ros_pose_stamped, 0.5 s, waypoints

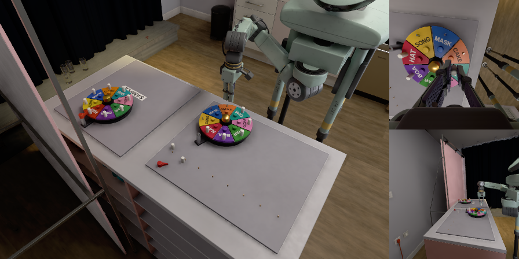R 452 -230 142, 0 0 -100, -100 -8 0, 11. Base. Camera 1236 188 855, -55 -42 -72, -60 80 -1
pose: {position: {x: 0.4520, y: -0.2302, z: 0.1421}, orientation: {x: -0.735, y: 0.678, z: -0.001, w: 0.002}}
gripper: {position: 0.0115}
base: {forward: 0.0000, left: 0.0000, turn_left: 0.000}

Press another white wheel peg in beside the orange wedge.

pose: {position: {x: 0.4252, y: -0.2513, z: 0.1017}, orientation: {x: -0.736, y: 0.677, z: 0.000, w: 0.000}}
gripper: {position: 0.0002}
base: {forward: 0.0000, left: -0.0001, turn_left: 0.000}
